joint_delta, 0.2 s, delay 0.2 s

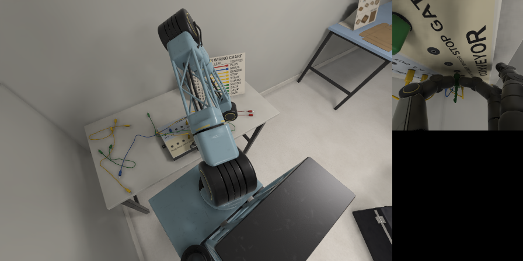R joints 16 64 -35 131 -88 -74 -102, 437 -159 64, 35 59 -72, -86 51 0, 6, tips 0 -17 157, 30 94 176, 0 12 160, -30 95 176. Torso joints 634. Base. Head -37 58. Camera -5 162 971, 43 -32 -85, -60 -80 0

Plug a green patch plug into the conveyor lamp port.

R504514508489509501496494t500512493i500500500m500479487r500500500 B500500500
